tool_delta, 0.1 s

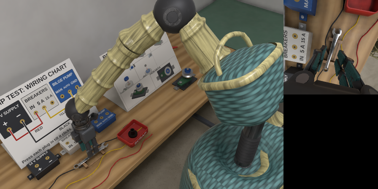R -269 960 711, 0 100 0, 68 0 -73, 36. Base. Camera 1874, -4 69 73, 100 6 0

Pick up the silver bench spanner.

R501500507500500500492
